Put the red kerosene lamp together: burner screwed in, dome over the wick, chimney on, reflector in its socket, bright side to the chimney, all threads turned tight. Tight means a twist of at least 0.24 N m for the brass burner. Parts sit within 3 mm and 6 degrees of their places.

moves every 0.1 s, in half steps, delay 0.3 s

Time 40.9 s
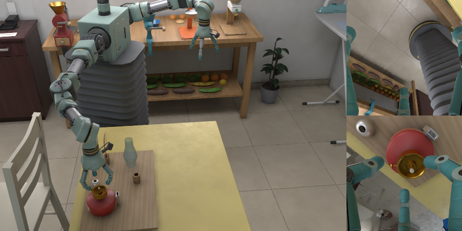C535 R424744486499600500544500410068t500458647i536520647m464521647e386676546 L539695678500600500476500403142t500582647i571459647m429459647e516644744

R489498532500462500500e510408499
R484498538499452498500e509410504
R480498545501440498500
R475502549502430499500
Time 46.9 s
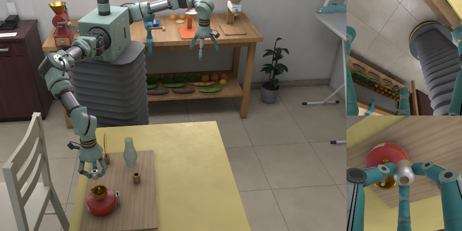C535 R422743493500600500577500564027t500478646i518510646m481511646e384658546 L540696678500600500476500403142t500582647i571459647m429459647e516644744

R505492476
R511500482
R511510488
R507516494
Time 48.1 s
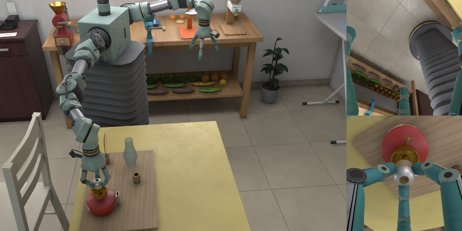C535 R426742481500600500577500564027t500477646i518510646m481510646e395680545 L540696678500600500476500403142t500582647i571459647m429459647e516644744

R496498507
R496502509
R496508509
R496510509
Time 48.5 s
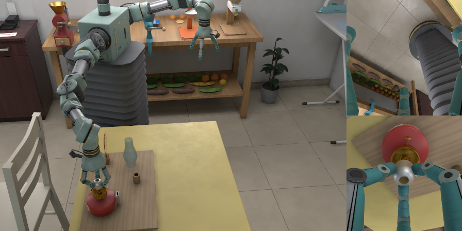C535 R427742481500600500577500564028t500477646i518511646m480510646e395680545 L540696678500600500476500403142t500582647i571459647m429459647e516644744

R498510507i490492495
R498510507
R498510507
R498510507
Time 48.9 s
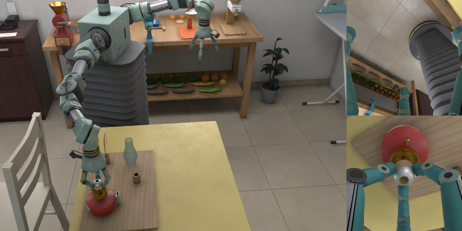C535 R426744482500600500577500564028t500477646i518511646m480510646e394681545 L540696678500600500476500403142t500582647i571459647m429459647e516644744

R497510505
R497510505
R497510505
R498510507
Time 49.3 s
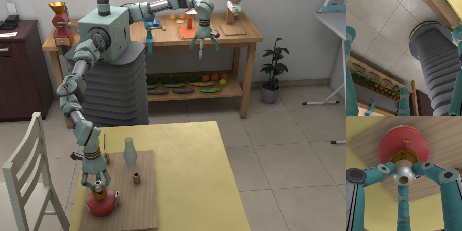C535 R426746482500600500577500564028t500477646i518511646m480510646e395683546 L540696678500600500476500403142t500582647i571459647m429459647e516644744

R498510507
R497510505
R497510505i491491495
R495510506
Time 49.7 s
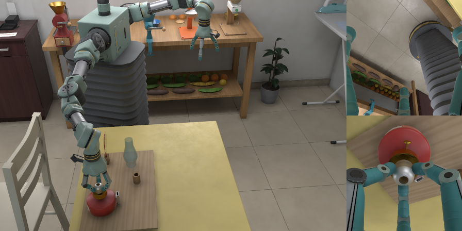C535 R427749482500600500577500564028t500477646i518511646m480510646e396684546 L540696678500600500476500403142t500582647i571459647m429459647e516644744

R495508506
R495508506
R497496505
hold
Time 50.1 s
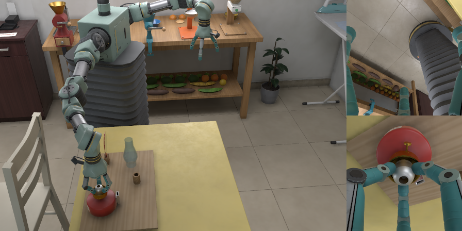C535 R427751482500600500577500564028t500477646i519510646m480509646e396685546 L540696678500600500476500403142t500582647i571459647m429459647e516644744

R497496505
Rm511494495
hold
hold
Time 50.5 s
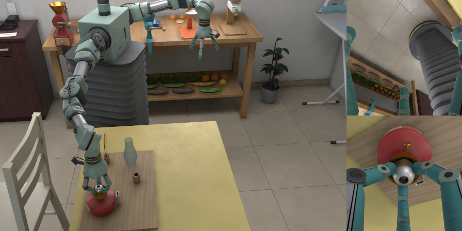C535 R427751482500600500577500564028t500477646i519510646m480509646e397685546 L540696678500600500476500403142t500582647i571459647m429459647e516644744

R495494506t500508497i491493496m509495496
R495490506t500503499i497497499m503498499
R497478505t500499500i501500500m499500500
R498462509t500498500i501501500m498501500
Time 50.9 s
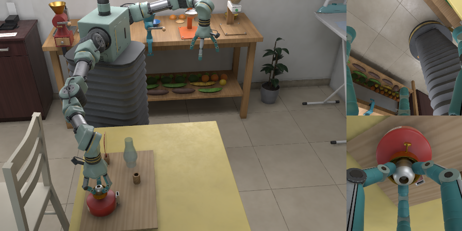C535 R427751482500600500577500564028t500477646i519510646m481509646e396685546 L540696678500600500476500403142t500582647i571459647m429459647e516644744

R502438520500504500500t500497500i502501500m497501500
R506424534500508500500t500496500i503502500m496502500
R513434552500510500500t500489500i510506500m490506500
R519454565500508500500t500489500i511507500m490508500
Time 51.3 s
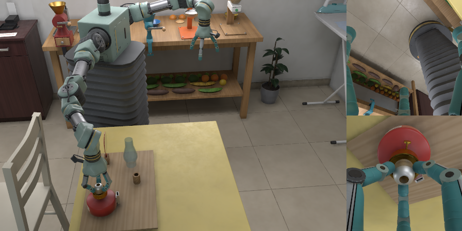C535 R427748482500600500577500564032t500475646i521511647m479510646e395683546 L540696678500600500476500403142t500582647i571459647m429459647e516644744

R522472577500508500500e463392502
R528476590500510500500e477382507
R531478608501514498500
R534476625501518498500
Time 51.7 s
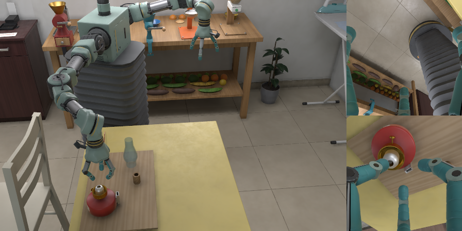C535 R430737490499600499580501560053t500464646i530517647m470516646e386672545 L539695678500600500476500403142t500582647i571459647m429459647e516644744

R537476629501518498500
R540476630501516498500
R543476627502516499500
R542478623502514499500
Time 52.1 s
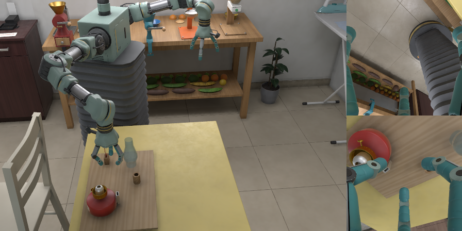C535 R437734512499600499586501551059t500463646i533519647m468519646e381649548 L540696678500600500476500403142t500582647i571459647m429459647e516644744

R540482617502514499500
R533490601502512499500
R524502576501510498500
R513506546500508500500
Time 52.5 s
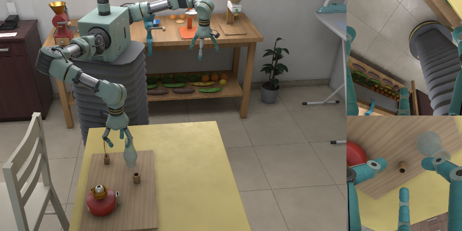C535 R444731531499600499590501544059t500463646i533519647m468519646e380645549 L540696678500600500476500403142t500582647i571459647m429459647e516644744

R505506524
R500500508500502500500
hold
hold
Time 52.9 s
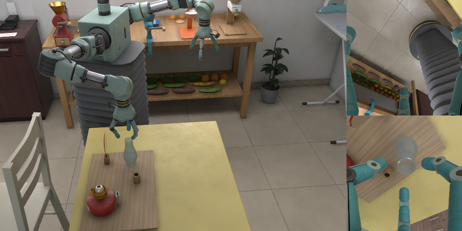C535 R448731543499600499592501538059t500463646i533519647m468519646e382648548 L540696678500600500476500403142t500582647i571459647m429459647e516644744

hold
R500510500i498499499m501500500
R503526497t500504499i494497498m505497499
R504548499501500498500t500503500i497498500m502499500
R500558500i497499500m503498500
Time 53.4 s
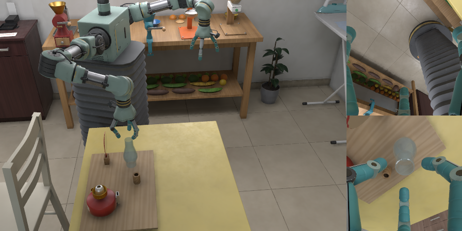C535 R449731544500600500592501538059t500463646i533519647m468519646e382649548 L540696678500600500476500403142t500582647i571459647m429459647e516644744

R497554503t500506499i493496498m507496498
R497540503t500501500i499499500m501499500
R497520503t500505499i494496499m506497499
Rt500498501i503502502m497502502
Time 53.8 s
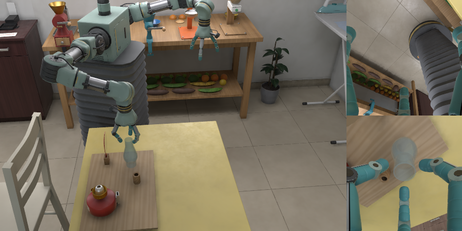C535 R450740543500600500592499538052t500466646i529517646m471517646e383656546 L540696678500600500476500403142t500582647i571459647m429459647e516644744

Rt500499501m498501501
hold
hold
Rt500508500i492495500m507496500
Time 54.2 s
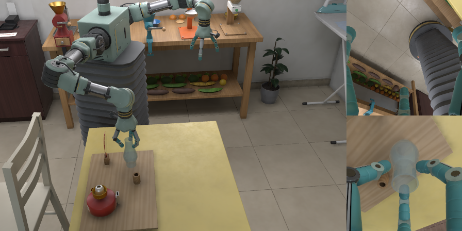C535 R449744543501600500592499538045t500469646i526515646m474515646e384658546 L540696678500600500476500403142t500582647i571459647m429459647e516644744

Rt500512500i489494500m510494500
Rt500511500m510494500
Rt500504499i495497498m505497499
Rt500507496i489493494m510494495
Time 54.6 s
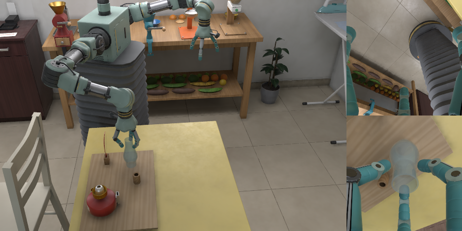C535 R449744543501600500592499538037t500474647i523513647m477514647e384658546 L540696678500600500476500403142t500582647i571459647m429459647e516644744

Rt500512494i483490490m516491491
R499490502t500510495i486492493m513493493
R497476503
R495456497i487493494
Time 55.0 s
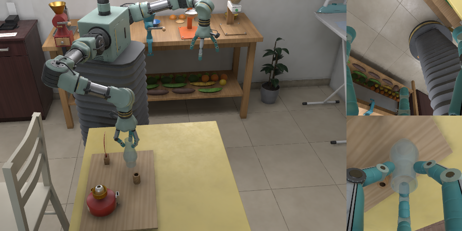C535 R449744543501600500592499538033t500476646i521512646m478512646e384658546 L540696678500600500476500403142t500582647i571459647m429459647e516644744

R490436488
R484424467t500510496i486493493m514493494
R474422439t500512495i484492492m515492493
R465428414
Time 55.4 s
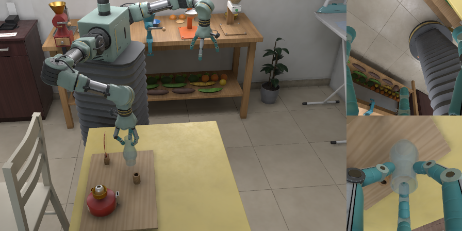C535 R449740543500600500592499538033t500476646i521512646m478512646e383656546 L540696678500600500476500403142t500582647i571459647m429459647e516644744

R458438400
R454446393
R454452391
R455454388
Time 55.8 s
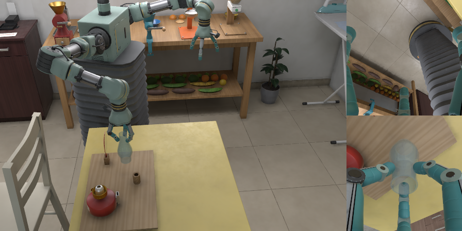C535 R445727531501600500592499538032t500476646i521512646m478512646e381645549 L540696678500600500476500403142t500582647i571459647m429459647e516644744

R455456390
R455456390
R454458391e544526485
R456464400e551532483
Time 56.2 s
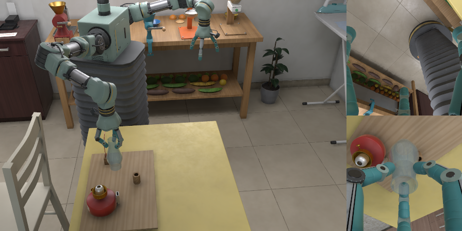C535 R437719511501600501592499538032t500476646i521512646m478512646e380641550 L540696678500600500476500403142t500582647i571459647m429459647e516644744

R463476417
R468486434497500503500
R476500453
R483512470
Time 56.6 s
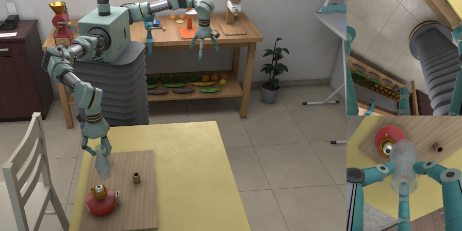C535 R429712489501600501592499538032t500476646i521512646m478512646e389646547 L540696678500600500476500403142t500582647i571459647m429459647e516644744

R490514486
R495508497t500511496i485491493m516493493
hold
hold
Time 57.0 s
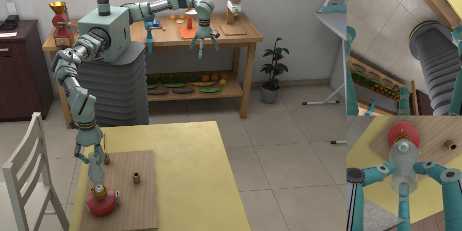C535 R426714482499600500592501538032t500476646i521512646m478512646e397649546 L540696678500600500476500403142t500582647i571459647m429459647e516644744

hold
hold
hold
R496494509
hold
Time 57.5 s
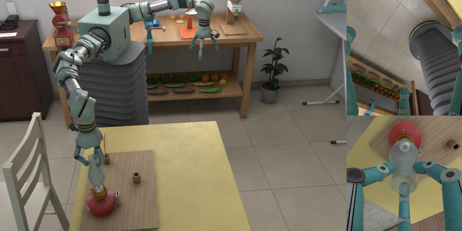C535 R427715481499600500592501538032t500476646i521511646m479512646e397649546 L540696678500600500476500403142t500582647i571459647m429459647e516644744

hold
hold
hold
R496496507499500498500
R496500509
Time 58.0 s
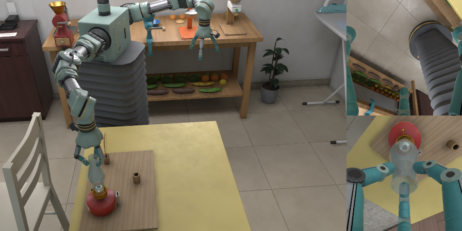C535 R426715482499600500592501538032t500476646i521511646m479512646e396649546 L540696678500600500476500403142t500582647i571459647m429459647e516644744

R496504509499500496500
R495508510i484493493
R494508508
R496508507
R498508507
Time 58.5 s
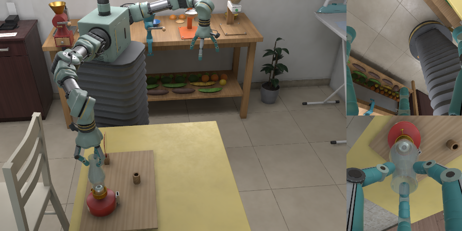C535 R427715482500600500592500538032t500476646i521511646m479512646e395649546 L540696678500600500476500403142t500582647i571459647m429459647e516644744

R498508507
R496508507
R496508507
R496508507
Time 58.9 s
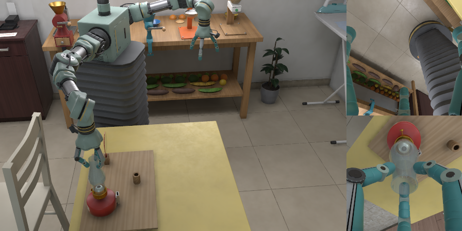C535 R426718482501600500592499538032t500476646i521512646m479512646e394650546 L540696678500600500476500403142t500582647i571459647m429459647e516644744

R496508507
R495508506
R495508506
R495508506
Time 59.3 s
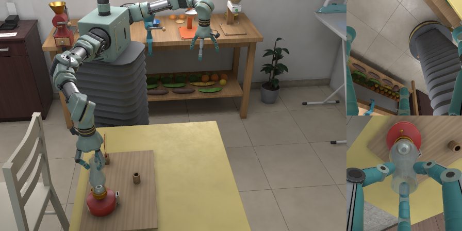C535 R426720482501600499592499538032t500476646i521512646m479512646e394652545 L540696678500600500476500403142t500582647i571459647m429459647e516644744

R498508507
R498508507
R498506507
R496506507
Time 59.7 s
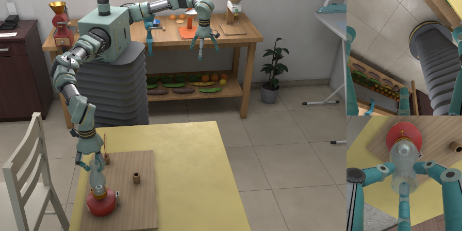C535 R426722482501600500592499538032t500476646i521512646m479512646e394653545 L540696678500600500476500403142t500582647i571459647m429459647e516644744

R496506507
R496506507
hold
R496494507
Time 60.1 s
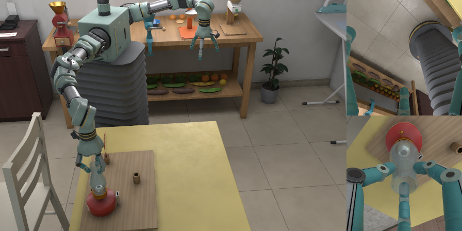C535 R426725482501600500592499538032t500476646i521512646m479512646e394654545 L540696678500600500476500403142t500582647i571459647m429459647e516644744

hold
hold
R497496505
hold
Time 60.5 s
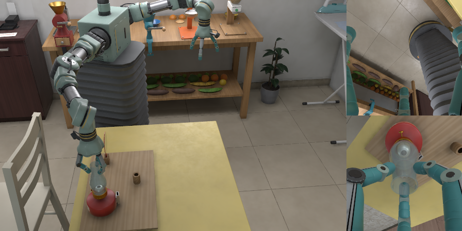C535 R426725482501600499592499538032t500476646i521512646m479512646e394654545 L540696678500600500476500403142t500582647i571459647m429459647e516644744

hold
R496494507t500506498i490495496m510495496
R496492507t500501500i498499500m502499500
R495480506t500499500i501501500m499501500
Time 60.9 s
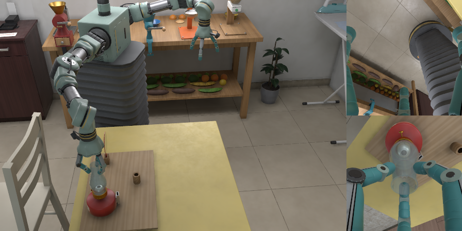C535 R426725482501600500592499538032t500476646i521512646m479512646e394654545 L540696678500600500476500403142t500582647i571459647m429459647e516644744

R495466506t500498500i502501500m498501500
R496438507499502498500t500497499i503502499m497502499
R497422511t500494500i506503500m495503500
R495434524499504498500t500493500i506504500m495503500
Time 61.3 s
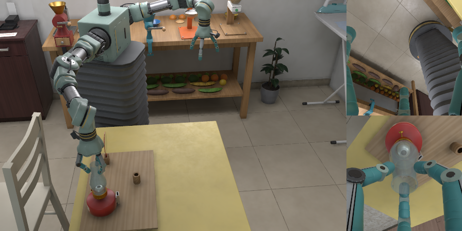C535 R426724482501600500592499538035t500475646i522513647m478513647e394654545 L540696678500600500476500403142t500582647i571459647m429459647e516644744

R494462537500504500500e467472510
R494488550502506499500e458474512
R492494552502506499500m499501500e460470514
R493496556502506499500e463464517
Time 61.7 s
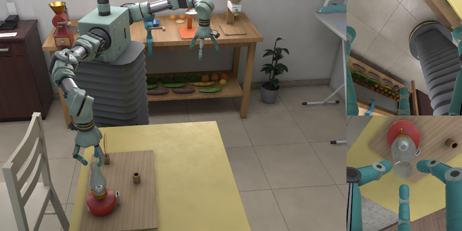C535 R426713484502600499593498537048t500468646i528516647m473516646e390647547 L540696678500600500476500403142t500582647i571459647m429459647e516644744

R493502575499508498500e455452524
R489512599499512498500m499500500
R487522618501514498500
R484524625503514497500
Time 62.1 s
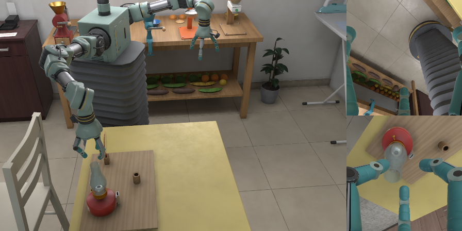C535 R426712491503600500594498534051t500467646i529517647m471517646e384642549 L540696678500600500476500403142t500582647i571459647m429459647e516644744

R486526625503514497500
R488526622503514497500
R489528620503514497500
R489528620503514497500
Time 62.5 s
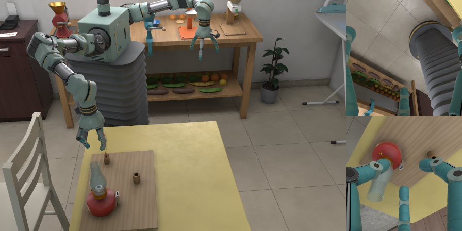C535 R424716509504600499596496526051t500467646i529517647m471517646e372633555 L540696678500600500476500403142t500582647i571459647m429459647e516644744

R489528614503514497500
R489528605501514498500
R492528579501510498500
R493526556501508498500
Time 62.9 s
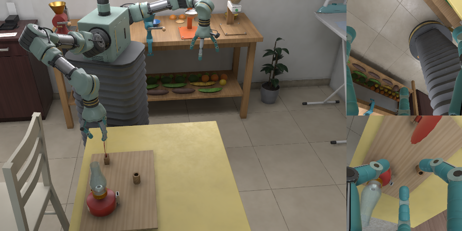C535 R422721531506600500598494518052t500467646i529517647m470517646e365627561 L540696678500600500476500403142t500582647i571459647m429459647e516644744

R496518528
R498508513
hold
hold
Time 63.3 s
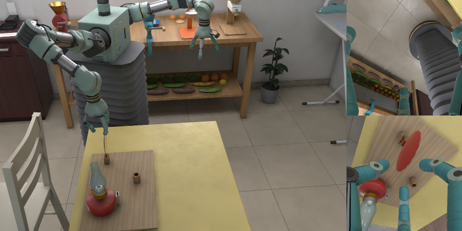C535 R421726546507600500599493511052t500467646i529517647m470517646e363625564 L540696678500600500476500403142t500582647i571459647m429459647e516644744

hold
hold
hold
R499498498
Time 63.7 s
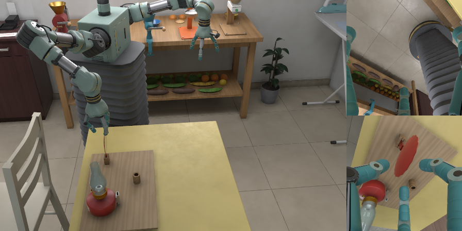C535 R421728547508600501599492510052t500467646i529517647m470517646e363625563 L540696678500600500476500403142t500582647i571459647m429459647e516644744

hold
hold
hold
hold
R503510503t500504500i496497500m504498500
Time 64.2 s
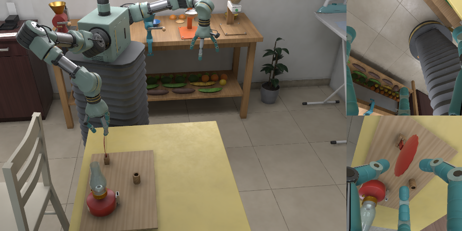C535 R421728547508600501599492510052t500467646i529517647m470517646e363626563 L540696678500600500476500403142t500582647i571459647m429459647e516644744

R506524505
R506544505i496497500m504498500
R501554502t500501500i498499499
R497552503501502502500t500505499i493496498m507496498
R495538504t500501500i497499499m502499499
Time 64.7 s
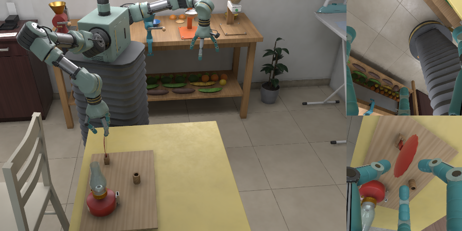C535 R421731547507600501599493510045t500470646i526515647m473515646e364628561 L540696678500600500476500403142t500582647i571459647m429459647e516644744

R497520503t500505499i492495498m508496498
Rt500499501i503501501m498501501
hold
hold
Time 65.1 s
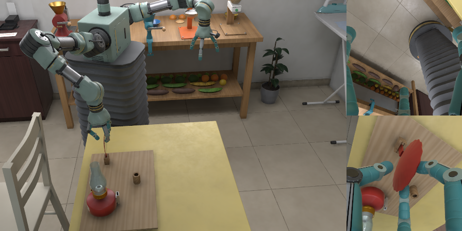C535 R421740547506600501599493509036t500473646i522513645m478513645e367633558 L540696678500600500476500403142t500582647i571459647m429459647e516644744

hold
hold
Rt500505502i496498501m504498501
Rt500506501
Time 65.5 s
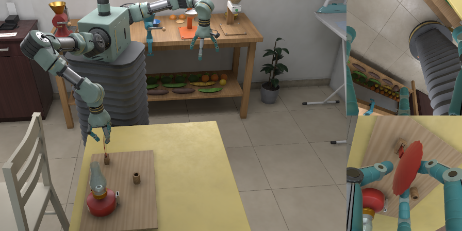C535 R421740547507600501599493509038t500472646i524513646m477513646e367633557 L540696678500600500476500403142t500582647i571459647m429459647e516644744

Rt500507499
Rt500510498i496498500m504498500
Rt500510498
Rt500509498
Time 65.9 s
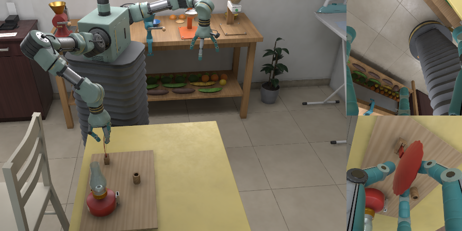C535 R421740547507600501599493509031t500478647i521512647m479512647e367633557 L540696678500600500476500403142t500582647i571459647m429459647e516644744

Rt500509497
Rt500509497
Rt500509497
Rt500508498i500499499m500499499
